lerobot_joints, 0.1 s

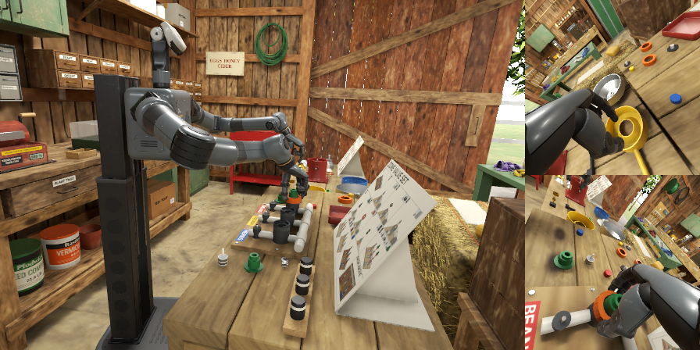R joints 49 65 -64 121 49 -52 39, 554 -100 83, 0 0 -100, 81 58 0, 53, tips 16 10 124, 27 79 125, 6 80 125, -13 40 67. L joints 23 69 -21 107 60 -63 22, 610 357 129, -1 1 -100, -98 18 1, 16, tips 17 -24 123, 26 -69 124, 6 -44 75, -13 -40 66. Torso joints 665. Base. Camera 412 -1170 431, 2 97 -25, 100 -1 4
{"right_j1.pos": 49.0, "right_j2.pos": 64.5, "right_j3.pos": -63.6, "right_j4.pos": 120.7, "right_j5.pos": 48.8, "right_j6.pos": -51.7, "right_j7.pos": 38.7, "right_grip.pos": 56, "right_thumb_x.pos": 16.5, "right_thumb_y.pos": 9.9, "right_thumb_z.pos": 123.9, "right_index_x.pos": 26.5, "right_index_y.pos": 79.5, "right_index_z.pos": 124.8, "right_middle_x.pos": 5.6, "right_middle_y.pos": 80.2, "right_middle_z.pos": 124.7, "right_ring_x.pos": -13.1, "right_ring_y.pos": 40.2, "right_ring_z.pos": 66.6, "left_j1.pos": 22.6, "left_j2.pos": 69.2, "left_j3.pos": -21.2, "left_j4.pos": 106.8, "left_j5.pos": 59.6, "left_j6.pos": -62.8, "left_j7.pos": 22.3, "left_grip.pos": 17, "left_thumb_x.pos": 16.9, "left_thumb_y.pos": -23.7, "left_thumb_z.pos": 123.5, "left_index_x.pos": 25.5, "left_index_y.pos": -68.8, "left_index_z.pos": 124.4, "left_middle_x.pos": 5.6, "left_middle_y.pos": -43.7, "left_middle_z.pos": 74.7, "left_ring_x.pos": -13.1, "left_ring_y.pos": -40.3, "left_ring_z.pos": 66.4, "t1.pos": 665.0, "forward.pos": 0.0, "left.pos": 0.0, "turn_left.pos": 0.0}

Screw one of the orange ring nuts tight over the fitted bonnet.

{"right_j1.pos": 49.0, "right_j2.pos": 64.3, "right_j3.pos": -63.7, "right_j4.pos": 120.3, "right_j5.pos": 48.7, "right_j6.pos": -51.5, "right_j7.pos": 38.6, "right_grip.pos": 40, "right_thumb_x.pos": 17.4, "right_thumb_y.pos": 12.9, "right_thumb_z.pos": 123.9, "right_index_x.pos": 26.5, "right_index_y.pos": 78.5, "right_index_z.pos": 124.8, "right_middle_x.pos": 5.6, "right_middle_y.pos": 79.2, "right_middle_z.pos": 124.7, "right_ring_x.pos": -13.1, "right_ring_y.pos": 40.1, "right_ring_z.pos": 66.7, "left_j1.pos": 22.7, "left_j2.pos": 69.1, "left_j3.pos": -21.3, "left_j4.pos": 106.7, "left_j5.pos": 59.6, "left_j6.pos": -62.8, "left_j7.pos": 22.2, "left_grip.pos": 17, "left_thumb_x.pos": 17.0, "left_thumb_y.pos": -23.6, "left_thumb_z.pos": 123.5, "left_index_x.pos": 26.1, "left_index_y.pos": -68.8, "left_index_z.pos": 124.4, "left_middle_x.pos": 5.6, "left_middle_y.pos": -43.5, "left_middle_z.pos": 74.4, "left_ring_x.pos": -13.2, "left_ring_y.pos": -40.2, "left_ring_z.pos": 66.1, "t1.pos": 665.0, "forward.pos": -0.1, "left.pos": 0.0, "turn_left.pos": 0.0}
